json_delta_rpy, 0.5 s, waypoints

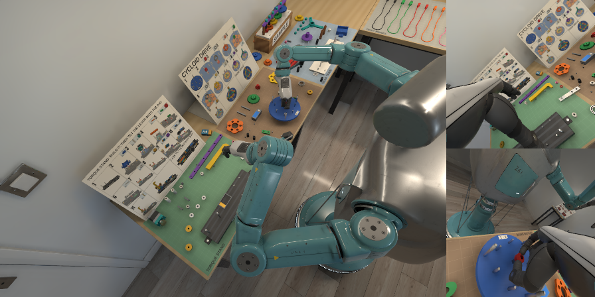R 516 -191 65, -1 4 -100, -54 84 4, 6, tips 18 31 106, 19 61 108, 6 45 63. L 483 203 226, 0 0 -100, -100 0 0, 96, tips 15 12 123, 21 -106 124, 4 -106 125. Base. Camera 286 461 916, 36 -33 -87, -82 -55 -13

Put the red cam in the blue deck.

{"right": {"position": {"x": -0.1, "y": 0.1, "z": -4.5}, "grip": 0.03, "thumb": {"thumb_x": -1.0, "thumb_y": 1.0, "thumb_z": -1.0}, "index": {"index_x": 0.0, "index_y": -5.0, "index_z": -3.0}, "middle": {"middle_x": 0.0, "middle_y": -0.5, "middle_z": 0.6}}, "left": {"position": {"x": -0.1, "y": 0.2, "z": 0.0}}, "base": {"forward": -0.1, "left": -0.2, "turn_left": 0.0}}
